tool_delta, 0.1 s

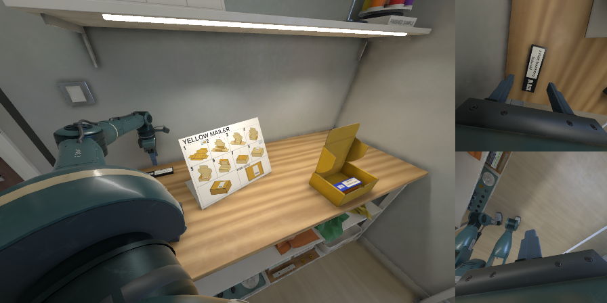R 432 370 -43, -1 100 -1, 95 0 -33, 0. L -363 448 617, 0 100 0, 35 0 -94, 68. Base. Head 44 33. Camera 1330, 0 55 83, 100 0 0

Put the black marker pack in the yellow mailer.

R500500500500500500501 L499503533500500500500 B500500500
